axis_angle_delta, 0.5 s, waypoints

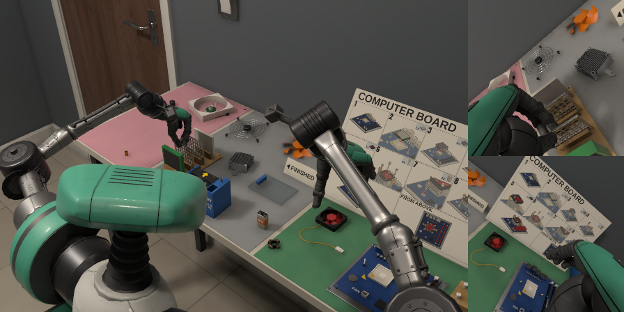R 501 -103 279, -1 0 -100, 100 0 -1, 96, tips 15 -12 123, 21 106 124, 4 106 125, -13 107 122, -28 104 102. L 580 470 89, 1 0 -100, -100 -1 -1, 0, tips 15 -38 124, 24 -52 126, 6 -53 124, -10 -40 64, -21 -39 57. Base. Camera -165 -515 901, 57 59 -58, 70 -71 -3

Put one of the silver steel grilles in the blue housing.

right position: 0.0 0.0 0.0; rotation: 0.20 -0.97 -0.13 0.4
left position: -0.1 0.0 4.9; thumb: 0.2 -1.3 -0.4; index: -0.2 0.8 -0.3; middle: 0.0 0.4 -0.2; ring: 0.0 0.0 -0.5; little: 0.1 0.0 -0.3
base: 0.0 -0.1 0.1
